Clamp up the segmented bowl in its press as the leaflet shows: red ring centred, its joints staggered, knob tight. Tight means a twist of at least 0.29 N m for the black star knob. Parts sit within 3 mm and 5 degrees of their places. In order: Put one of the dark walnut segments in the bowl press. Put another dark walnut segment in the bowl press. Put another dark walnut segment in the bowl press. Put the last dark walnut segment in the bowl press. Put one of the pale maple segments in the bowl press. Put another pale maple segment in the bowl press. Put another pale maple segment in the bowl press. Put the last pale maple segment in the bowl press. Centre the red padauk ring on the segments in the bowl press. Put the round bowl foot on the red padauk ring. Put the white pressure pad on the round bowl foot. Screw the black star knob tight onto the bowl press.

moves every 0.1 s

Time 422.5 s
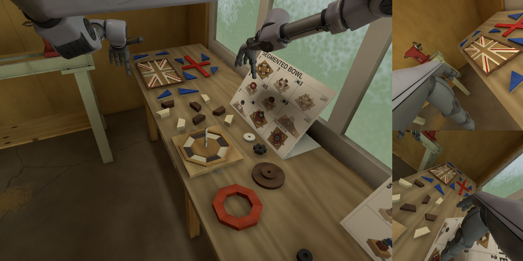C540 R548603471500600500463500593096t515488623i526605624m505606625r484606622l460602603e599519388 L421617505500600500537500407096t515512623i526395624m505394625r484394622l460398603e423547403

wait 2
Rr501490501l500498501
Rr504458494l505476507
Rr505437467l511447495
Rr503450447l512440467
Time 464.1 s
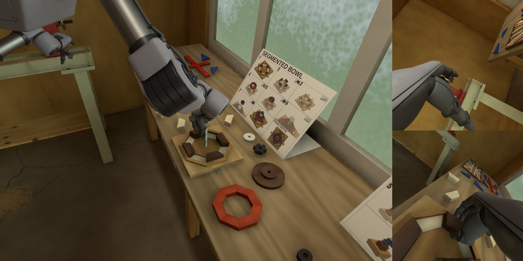C540 R501656441500600500463500593024t515527624i522566625m505566625r488543555l472540551e486559359 L342612542464577552480548415096t515512623i526395624m505394625r484394622l460398603e303581430

R499505502
R500504500
hold
R500501500
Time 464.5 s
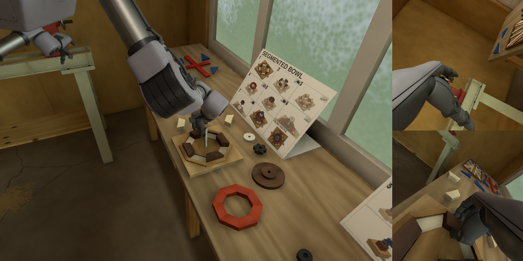C540 R501657441500600500463500593024t515527624i522566625m505566625r488543555l472540551e485561360 L342612542464577552480548415096t515512623i526395624m505394625r484394622l460398603e303581430

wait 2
R500500500t501510498i500495499m500495498
R500499500t500501500i500500501m500500501
Rt500499500i500501500m500501500
R500499500
R500498500t500500499i500501499m500501499
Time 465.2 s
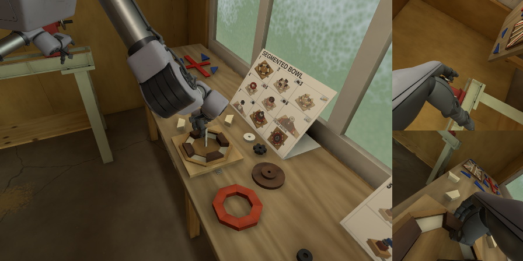C540 R501657441500600500463500593028t515525624i522568625m505568626r488543555l472540551e485561360 L342612542464577552480548415096t515512623i526395624m505394625r484394622l460398603e302581430

R500496500t500499500i500501500
R499488501500498500500t500496500i500505500m500505500r500500501
R497480504500494500500t500491500i501508500m500509500r500498505l500499504
R489480513500481500500i501508500r500497506
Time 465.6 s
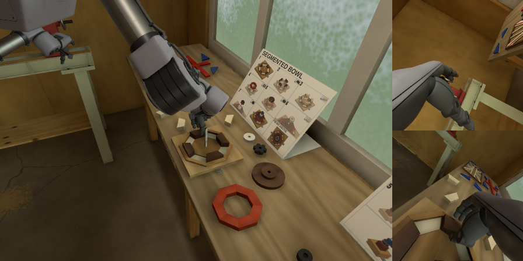C540 R501652442500600500460500592037t514521624i523573625m505573625r488542557l472540552e488557359 L342612542464577552480548415096t515512623i526395624m505394625r484394622l460398603e302581430

R480486522500467500500t500495500m500505500r500498507l500499504
R475492529500460501500r500499506l500499504
R474496530499457501500r500500504l500499504
R474498529499458501500l500499503
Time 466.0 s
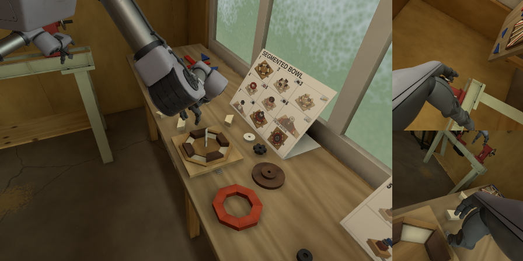C540 R492648452501600500419500558047t514516624i523577625m505578625r489540565l473539557e485569371 L342612542464577552480548415096t515512623i526395624m505394625r484394622l460398603e303581430

R475498527500460501500l500499502
R479498523500466500500
R485499517499475500500
R492499510499486500500
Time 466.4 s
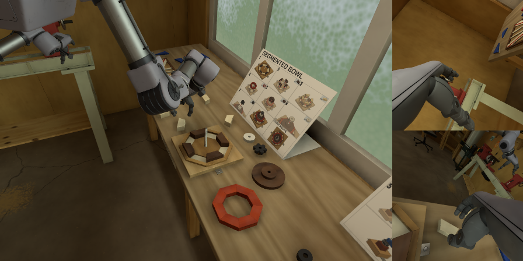C540 R483647461500600501401500513047t514516624i523577625m505578625r489540565l473538559e473582391 L342612542464577552480548415096t515512623i526395624m505394625r484394622l460398603e303581430

R497500504
hold
Rr500500501
R499501500
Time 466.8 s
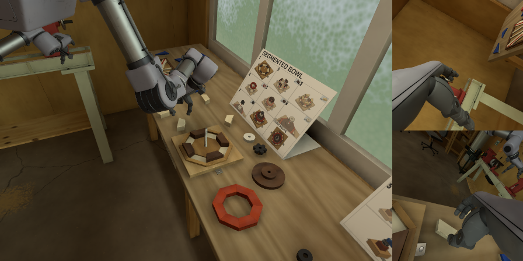C540 R482647462500600500400500509047t514516624i523577625m505578625r489540566l473538559e472583393 L342612542464577552480548415096t515512623i526395624m505394625r484394622l460398603e303581430

R500509500
R500519499
R499524500
R499524500
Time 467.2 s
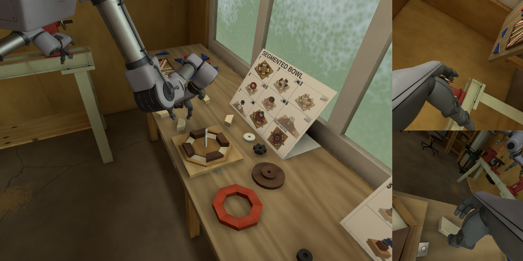C540 R482653462500600500400500509047t514516624i523577625m505578625r489540566l473538559e470585396 L342612542464577552480548415096t515512623i526395624m505394625r484394622l460398603e303581430

R500522500
R500518499
R500510500
hold
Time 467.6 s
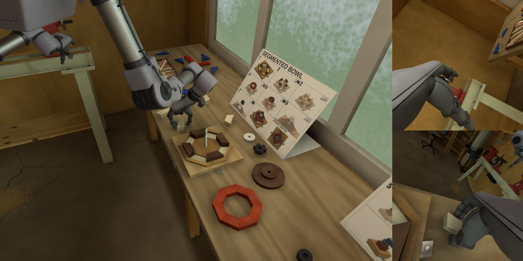C540 R482662462500600500400500510047t514516624i523577625m505578625r489540566l473538559e468586399 L342612542464577552480548415096t515512623i526395624m505394625r484394622l460398603e303581430

hold
hold
R500500500t501501500i500499500m500498500
Rt501505500i500495500m500495500
Rt500508500i499492500m500492500
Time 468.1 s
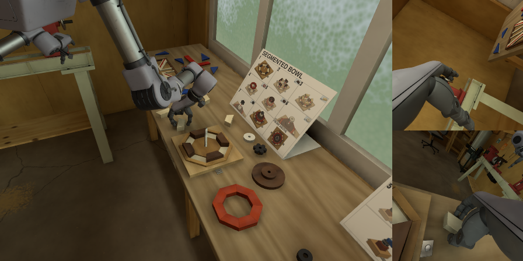C540 R482662462500600500400500509041t515518624i523574625m505574625r489540566l473538559e468586399 L342612542464577552480548415096t515512623i526395624m505394625r484394622l460398603e302581430

Rt500511500i499490500m500490500
Rt500509500i500496500m500495500
Rt500502500i500496500m500495500
Rt500501500i500498500m500498499
Rt501509498i500494499m500494498r500500497l500500498
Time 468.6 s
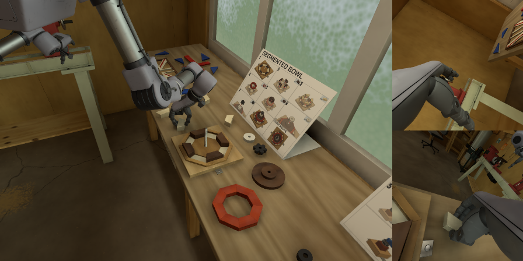C540 R482662462500600500400500509028t515525624i522568625m505567626r489540566l473538559e468586399 L342612542464577552480548415096t515512623i526395624m505394625r484394622l460398603e302581430

Rt502518495i499492498m500492497
Rt502520494i499491497m500491496r500500497l500500497
R500498500t502520494i499489497m500489496r500500497
R500487500r500500497l500500498
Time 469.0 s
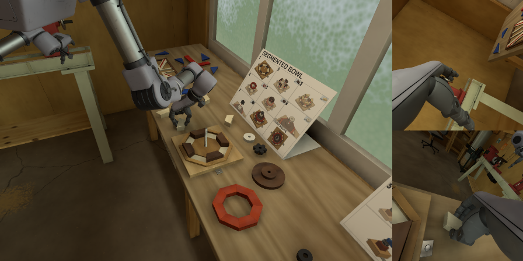C540 R482661462500600500400500509025t515527624i522566625m505566625r489540563l473538556e468586399 L342612542464577552480548415096t515512623i526395624m505394625r484394622l460398603e302581430

R502475496499501500500r500500497l500500498
R507470479499506500500r500500497l500500498
R511472460500512500500
R514480444500516500500r500501497l500501498
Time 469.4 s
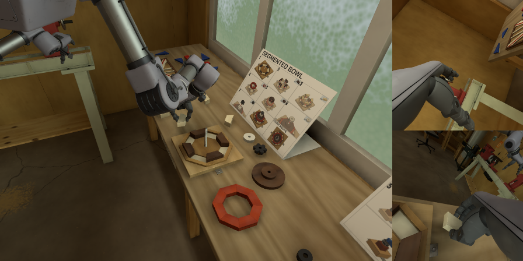C540 R485650454501600499402501518024t515527624i522566625m505566625r489540559l473538554e476579383 L342612542464578552480548415096t515512623i526395624m505394625r484394622l460398603e302581430

R514490443500517501500
R512496454501515501500
R509499466501511501500m500490497r500501499l500501498
R505500482
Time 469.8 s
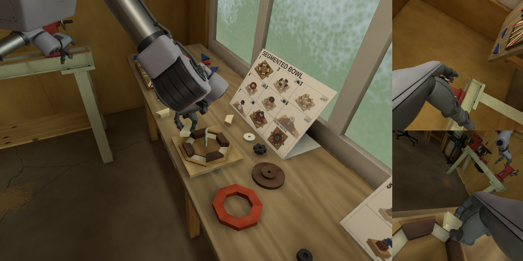C540 R490647434500600500408500538024t515527624i522566625m505566625r488541557l473539552e491557363 L342612542464578552480548415096t515512623i526395624m505394625r484394622l460398603e302581430

hold
R500500500
Rt501519495i499490498r500501499l500501500
hold
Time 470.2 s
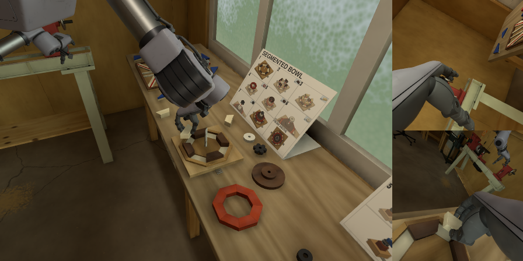C540 R490647432500600500408500539024t515527624i522566625m505566625r488542556l472540551e493555362 L342612542464577552480548415096t515512623i526395624m505394625r484394622l460398603e302581430

Rt501518495i499491497m500491496
R500502499500499500500t501516496i499492498m500492497
R499506498500497500500t502514496i500493498m500493497
R498511498500496500500
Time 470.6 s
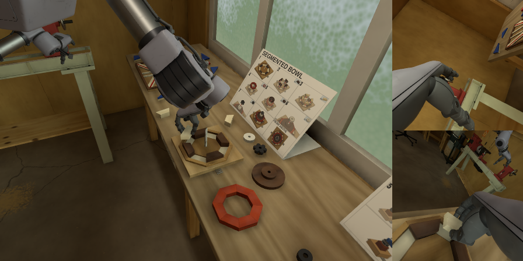C540 R490648432500600500407500537025t514526624i522566625m505566625r488543555l472540551e492556362 L342612542464577552480548415096t515512623i526395624m505394625r484394622l460398603e303581430

R499514500m500493498
R503514499
R507509497t501516496
R508506497i499492498m500492497
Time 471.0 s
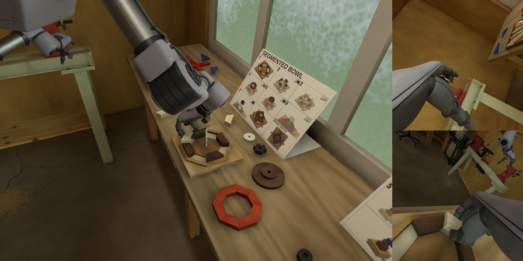C540 R491654431500600500406500535025t515526624i522566625m505566626r488543555l472540551e488561364 L342612542464577552480548415096t515512623i526395624m505394625r484394622l460398603e303581430

R504505498
R499505500
R497504501
R497504501
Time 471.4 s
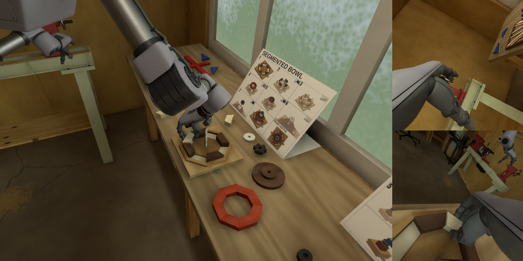C540 R491656431500600500406500535025t514526624i522566625m505566626r488543555l472540551e487563365 L342612542464577552480548415096t515512623i526395624m505394625r484394622l460398603e303581430

R499505501
R499504500
R499502500
hold
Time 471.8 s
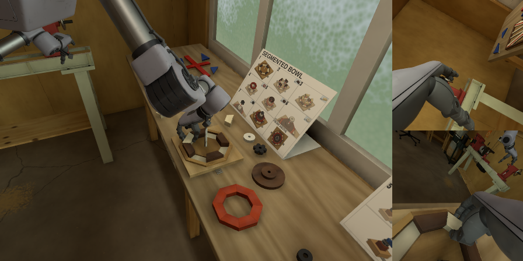C540 R491657431500600500407500535026t515525624i522566625m505566625r488543555l472540551e486564366 L342612542464577552480548415096t515512623i526395624m505394625r484394622l460398603e303581430

hold
Rt501508498i500496499m500496499
R500500500t500501500i500501500m500500501
R500499500t500499500m500501500
Ri500501500
R500498500t500499500i500501500m500501499
R500496500i500501500m500501500
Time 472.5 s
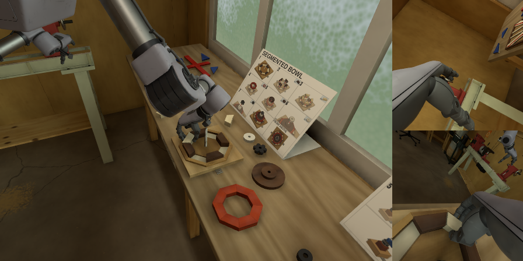C540 R491656431500600500406500535029t515524624i522568626m505567625r488543555l472540551e486564365 L342612542464577552480548415096t515512623i526395624m505394625r484394622l460398603e302581430

R498487503500501500500t500495500i500505500m500505500r500500501
R495479508500503500500t500492500i501509500m500509500r500498505l500499504
R486481525500509500500t500492500i501509500m500509500r500497506l501498505
R475488543500516500500t500496500r500498507l501498506
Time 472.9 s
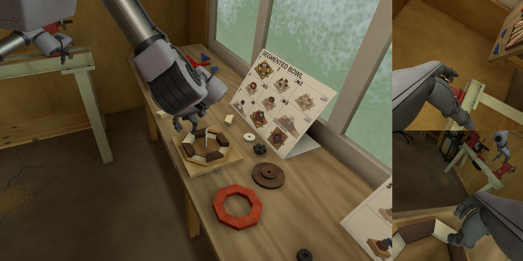C540 R487649438500600500410500544046t515516624i523577626m505576626r489540560l473538555e488561364 L342612542464578552480548415096t515512623i526395624m505394625r484394622l460398603e302581430

R467494555500520500500r500499506l500499504
R467497557500521500500r500500504l500500503
R467498559501521500500l500500502
R467499557501521500500r500500501
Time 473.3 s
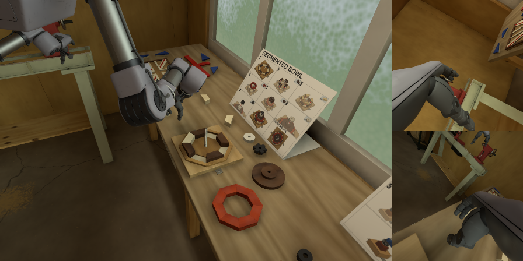C540 R473648462500600500428500569047t515516624i523578626m505577626r489540565l473538559e467578374 L342612542464577552480548415096t515512623i526395624m505394625r484394622l460398603e303581430

R467499557500521500500
R470499551500518499500
R477498540500514499500
R484499527500510499500
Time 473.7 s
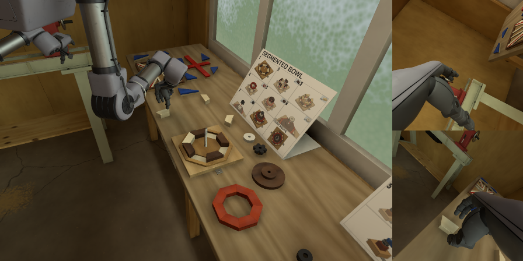C540 R462647482499600499447500585047t515516624i523578626m505578626r489540566l473538559e442588392 L341612542464577552480548415096t515512623i526395624m505394625r484394622l460398603e303581430

R492500513500505499500
hold
hold
hold
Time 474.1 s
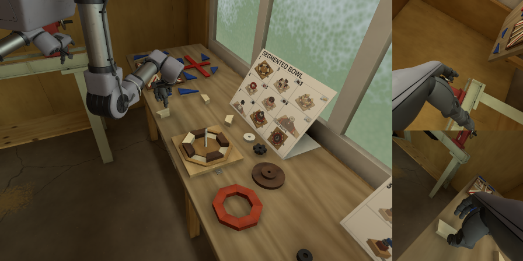C540 R461648484500600499449501586047t515516624i523578626m505578626r489540566l473538559e437589395 L342612542464577552480548415096t515512623i526395624m505394625r484394622l460398603e303581430

R501509499
R501519499
R501524500501500500500
R500524500
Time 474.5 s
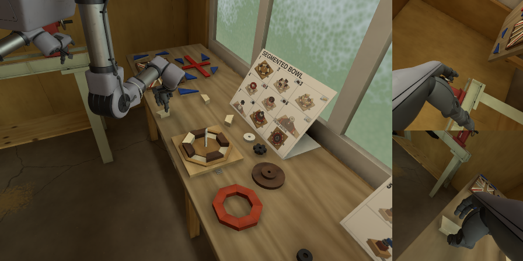C540 R461654484500600500449500586047t515516624i523578626m505578626r489540566l473538559e438589396 L342612542464577552480548415096t515512623i526395624m505394625r484394622l460398603e302581430

R500522500
R500519499
R500510500
hold
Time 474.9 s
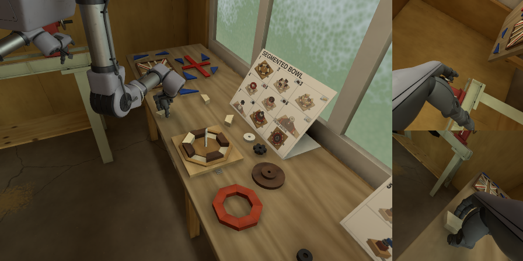C540 R461662484500600500449500586047t515516624i523578626m505578626r489540566l473538559e439589397 L342612542464577552480548415096t515512623i526395624m505394625r484394622l460398603e303581430

hold
R500500500
Rt500502500i500498500m500498500
Rt500505500i499494500m500494500
Rt500509500i499491500m500491500
Rt500511500i499490500
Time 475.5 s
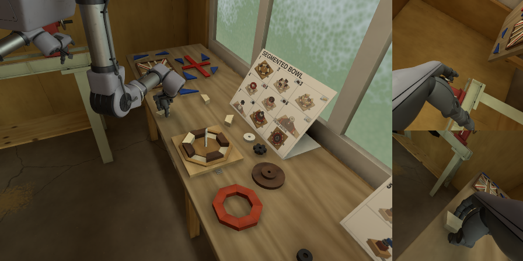C540 R461662484500600500449500586037t515520624i523572626m505572626r489540566l473538559e439589397 L342612542464577552480548415096t515512623i526395624m505394625r484394622l460398603e302581430

Rt500506500i499494500m500494500
Rt500503500i500496500m500495500
Rt501503499i500497499m500498499
Rt501512497i499493498m500495498r500501498l500500498
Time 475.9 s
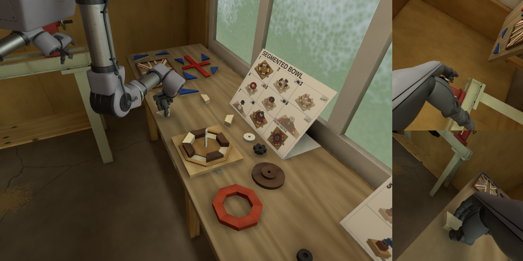C540 R461662484500600500449500586027t515525625i522567626m505567626r489540566l473538559e439589397 L342612542464577552480548415096t515512623i526395624m505394625r484394622l460398603e302581430

R500498500t502520494i499490497m500492496r500500497
R500488500t502520494i499490497r500500497l500500497
R503477498500502500500t502521494i499488497m500490497r500500497
R515475488500508501500m500490497r500500497l500500498
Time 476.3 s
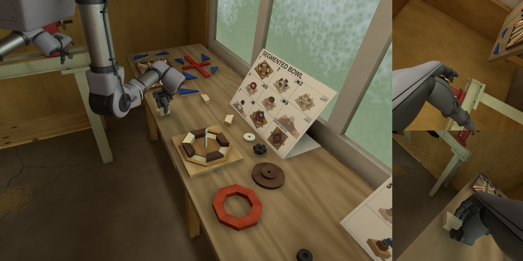C540 R461657484500600500450500586025t515527624i522566625m505566625r489540562l473538556e439589396 L342612542464577552480548415096t515512623i526395624m505394625r484394622l460398603e302581430

R530477477500515501500r500500497l500500498
R543485467500520500500t503520495i499489497r500500497l500500498
R549493463500524500500t502518495i499490497m500492497r500501497l500501498
R550497462500525500500t502516495i499491497l500501498
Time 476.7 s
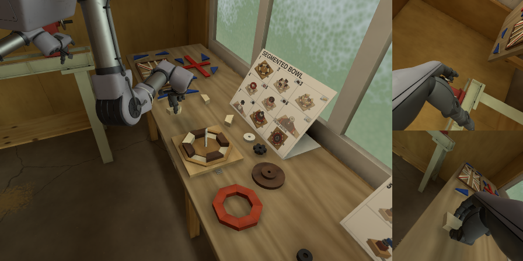C540 R477650471500600500475500597025t514527624i522566626m505566625r488541558l473538554e452584378 L342612542464578552480548415096t515512623i526395624m505394625r484394622l460398603e302581430

R551497462500525500500t502515496i499492498m500493498r500501498l500501498
R551497462500525500500t502514497m500494498r500501498l500501498
R552497461500525499500r500501499
R549498462500524499500r500501499l500501499
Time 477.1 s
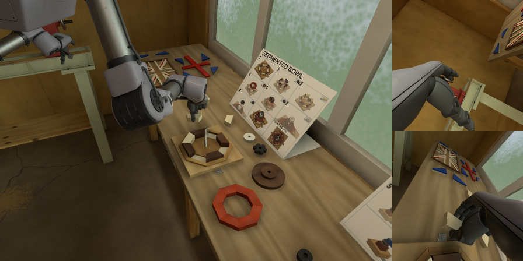C540 R499648455499600500512500599025t515526624i522566626m505566625r488542556l472540552e469571361 L342612542464578552480548415096t515512623i526395624m505394625r484394622l460398603e302581430

R546498465500523499500t502513497
R537499472500519499500t501512497i499493498m500495498
R526500480500513499500t501511497
R514501490500507499500i500494498
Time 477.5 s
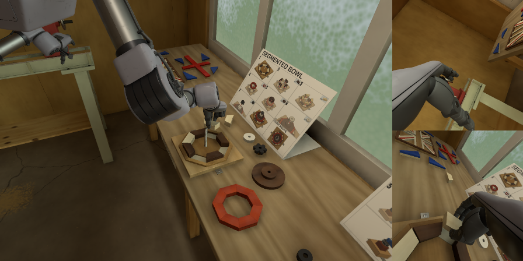C540 R514648443499600500538500593025t515526624i522566626m505566625r488543556l472540551e478560355 L342612542464578552480548415096t515512623i526395624m505394625r484394622l460398603e302581430

hold
R500500500t502514496i499493498
Rt502516496i499492498m500494498
R500501499t502518495i499491498m500492497
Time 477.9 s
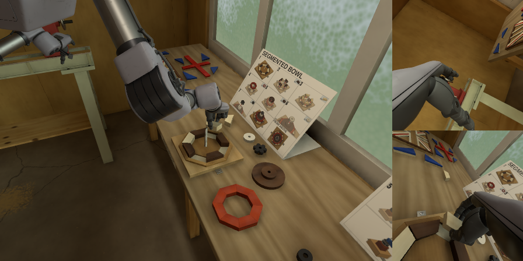C540 R516648442500600500540500592025t515526624i522566625m505566625r488543556l472540551e478560355 L342612542464577552480548415096t515512623i526395624m505394625r484394622l460398603e302581430

R500504500i499490498
R500508501499499500500
R500512500
R500514499t502516495i499491497m500493497
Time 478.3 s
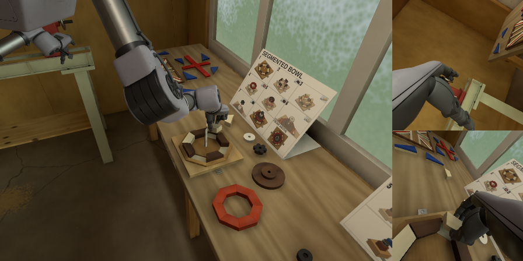C540 R516651442500600500539500592025t515527624i522566626m505566625r488543556l472540551e477562356 L342612542464577552480548415096t515512623i526395624m505394625r484394622l460398603e303581430

R498511495t502515496
R496507492i499492498m500494498
R498505493t502516496m500493498
R499506497t502518495i499491497
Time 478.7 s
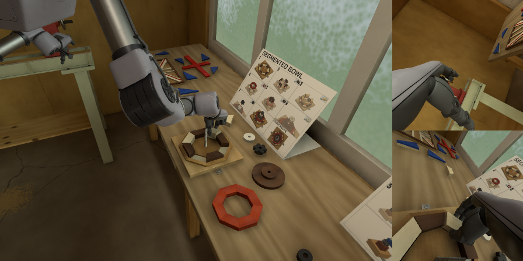C540 R515654440500600500539500592025t515527624i522566626m505566625r488543556l472540551e474564356 L342612542464577552480548415096t515512623i526395624m505394625r484394622l460398603e303581430

R501505502t501517495i499490497
R502504504t501516496
R501504503
R500505500
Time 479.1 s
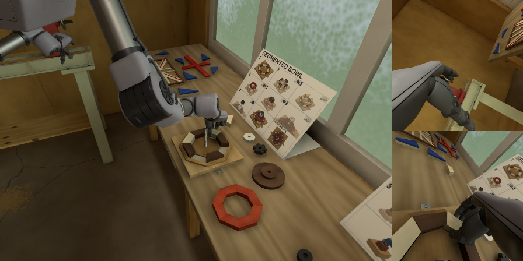C540 R515656441500600500539500592025t514526624i522566625m505566625r488543556l472540551e473566358 L342612542464577552480548415096t515512623i526395624m505394625r484394622l460398603e303581430

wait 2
R500501500t502516496i499492498
hold
Rt502512497i500494498m500495498
R500500500t500504499i500498499m500498499
Rt500499500i500501500m500501500
R500499500
